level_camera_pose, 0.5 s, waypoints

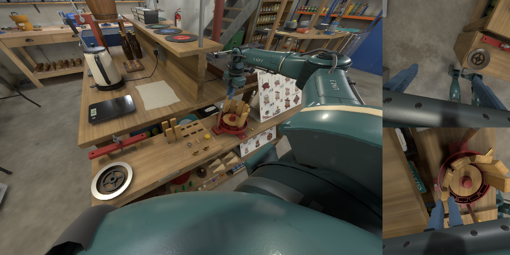R 208 386 603, 0 100 0, 48 1 -88, 11. L -533 147 98, 0 100 0, 82 0 58, 110. Base. Head -35 46. Camera 555, 0 72 69, 100 0 0
R552596401500600500548501412011 L367537275500600500582500558110 B500500500 E500500

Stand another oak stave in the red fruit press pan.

R552599401500600500548501412000
